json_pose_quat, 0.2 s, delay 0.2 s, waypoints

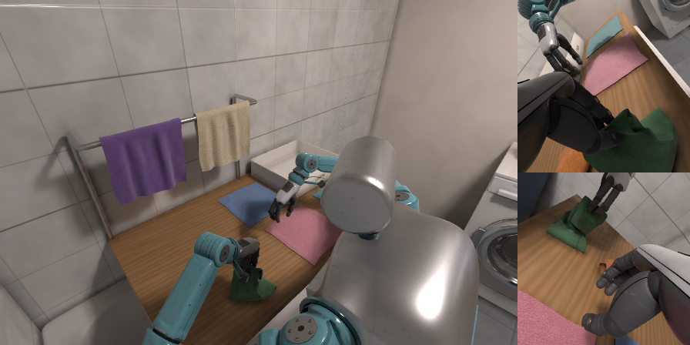R 458 -160 122, 2 9 -100, 21 97 9, 40, tips 15 19 124, 21 74 125, 4 74 125. L 399 82 116, 2 -12 -99, -14 98 -12, 5, tips 15 -32 125, 21 -52 126, 4 -52 126. Base. Camera 30 456 762, 57 -64 -51, -75 -66 -1
{"right": {"position": [0.458, -0.160, 0.122], "rotation": [0.006, 0.107, 0.993, 0.045], "gripper": 0.040, "thumb": [0.015, 0.019, 0.124], "index": [0.021, 0.074, 0.125], "middle": [0.004, 0.074, 0.125]}, "left": {"position": [0.399, 0.082, 0.116], "rotation": [0.006, -0.070, 0.996, -0.058], "gripper": 0.005, "thumb": [0.015, -0.032, 0.125], "index": [0.021, -0.052, 0.126], "middle": [0.004, -0.052, 0.126]}, "base": [0.000, 0.000, 0.000]}

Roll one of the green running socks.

{"right": {"position": [0.457, -0.159, 0.122], "rotation": [0.006, 0.100, 0.994, 0.047], "gripper": 0.039, "thumb": [0.016, 0.019, 0.124], "middle": [0.004, 0.075, 0.125]}, "left": {"position": [0.395, 0.116, 0.129], "rotation": [0.006, -0.078, 0.993, -0.092], "gripper": 0.000, "thumb": [0.016, -0.046, 0.121], "index": [0.020, -0.043, 0.122], "middle": [0.004, -0.048, 0.123]}}
